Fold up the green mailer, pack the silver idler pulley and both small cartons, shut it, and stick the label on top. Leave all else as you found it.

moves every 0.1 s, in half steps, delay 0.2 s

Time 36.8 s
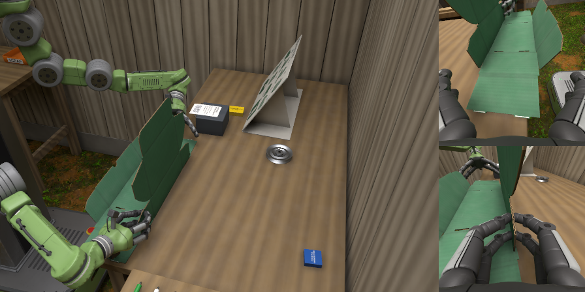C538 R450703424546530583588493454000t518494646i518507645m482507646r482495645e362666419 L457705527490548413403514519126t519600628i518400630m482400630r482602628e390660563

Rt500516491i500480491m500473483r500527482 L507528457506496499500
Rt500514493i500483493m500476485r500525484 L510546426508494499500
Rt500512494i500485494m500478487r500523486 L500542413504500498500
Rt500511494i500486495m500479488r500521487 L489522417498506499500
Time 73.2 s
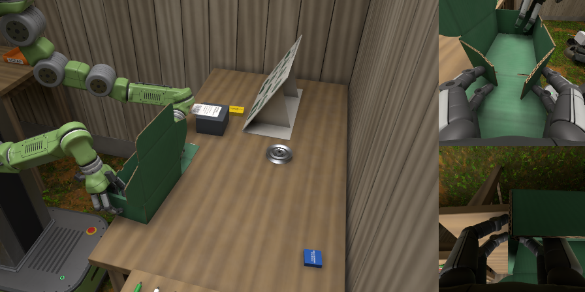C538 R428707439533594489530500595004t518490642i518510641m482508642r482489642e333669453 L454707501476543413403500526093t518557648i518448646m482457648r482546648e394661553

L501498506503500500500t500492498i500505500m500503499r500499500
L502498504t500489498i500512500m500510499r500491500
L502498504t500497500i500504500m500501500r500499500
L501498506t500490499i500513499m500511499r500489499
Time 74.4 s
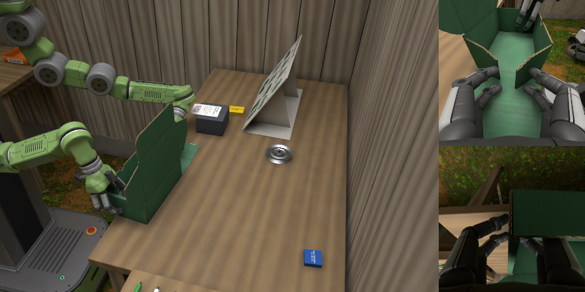C538 R428707439533594489530500595004t518490642i518510642m482508642r482489642e333669453 L455707503477544413403500526046t518534645i518472646m482475647r482529647e395660553

L488500467490504503500t501496499i500502500m500502500r500498500
L483500453489504504500t501504501i500494501m500496500r500504500
Rt500510496 L479500443490504503500t501513503i500485501m500490501r500510501
L479500437492504501500t500516503i500482501
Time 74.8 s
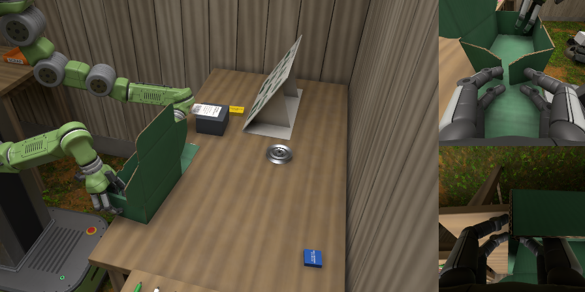C538 R428707439532594489530500595004t518490642i518510642m482508642r482489642e333669453 L453707498474539412404500528030t518525642i518479646m482482646r482522647e395661551

L479498440494502501500t500515502i500484500r500505500
Rt500510495 L480498448t500512501i500487500
Rm500476486 L487498469t500509501i500491500
Lt500506500i500494500
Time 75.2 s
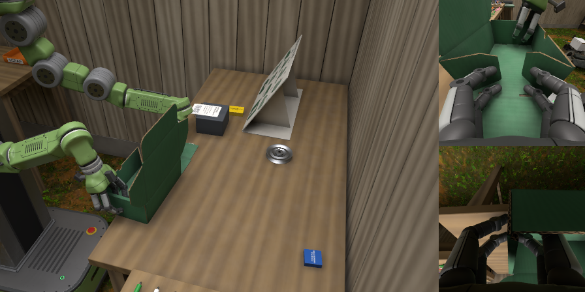C538 R428707439532594489530500595004t518490642i518510642m482508642r482489642e333669453 L449707486472534410405501530063t519542646i518462646m482473647r482531647e392662547

Li500497500
L500500500t499502500i500499500
Lt499501500i500500499
Lt499500500i500501500
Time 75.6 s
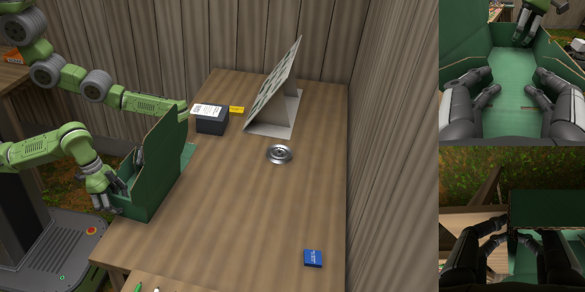C538 R428707439532594489530500595004t518490642i518510642m482508642r482489642e333669453 L448707483472534410405501530075t519548646i518457646m482473647r482532647e392663546

Lt500499500i500502500
Lt500498500
Li500502501
Rt500509496i500487495m500479488r500525486 L500496500t500490500i500510501m500507499r500493500
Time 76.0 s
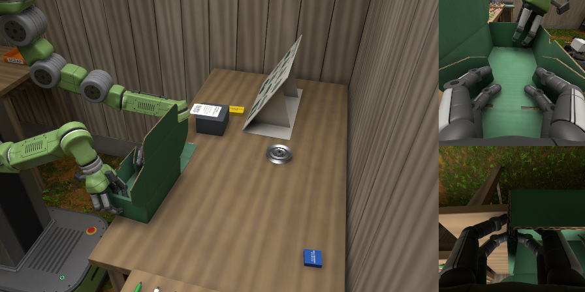C538 R428707439532594489530500595004t518490642i518510642m482508642r482489642e333669453 L448707483472534410405501530072t518547646i518459646m482473647r482532647e392663546

Rt500504498i500493498m500485492r500520490 L499468507t500494500i500505501m500501500r500498500
R499510502t500501500i500498501m500489495r500515494 L502430517t500487499i500513500m500509499r500491499
Rt500499500i500501501m500492496r500512495 L502408520500502497500t500490498i500511499
Rt500498501i500503501m500494497r500510496e500500500 L500408516498504493500t500490498e492480507
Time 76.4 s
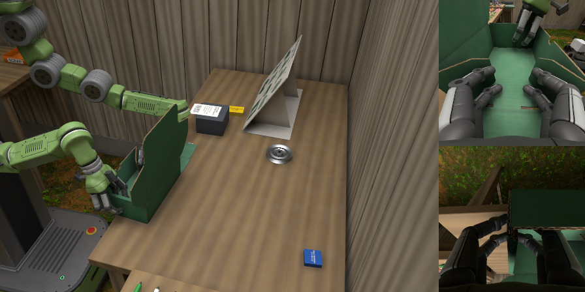C538 R428707439532594489530500595005t518490642i518510642m482508642r482489642e333669453 L448703484472534410405501530057t518539646i518466647m482476647r482528647e391661547

Rt500497501i500503501m500495498r500509497 L497430498494506482500t500496498i500502500m500502500r500498500
Ri500503501r500508497 L492456481491510473500t500498498i500498500
Rt500499500i500498499m500497500r500505500 L488476470491512467500t500502500i500493500m500494500r500506500
Ri500498499m500498500r500504500 L488480467490514464500t500505502i500489500m500486500r500513500
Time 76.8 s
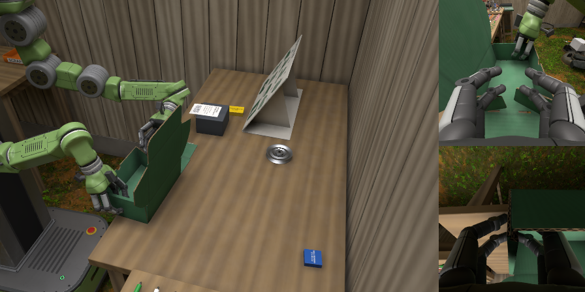C538 R428707439533594489530500595010t518487643i518513644m482509642r482489642e333669453 L448686486473535410406510532038t518528644i518475646m482482646r482522646e388659547

Ri500498499 L486482466489514463500t500507503i500489500m500483500r500514500
Rt500499501i500501500 L486480466489512466500t500506502m500486500
Rt500503500i500496499m500494499r500509498 L485482468489512466500t500505501r500506500
L488480467490512464500m500496500
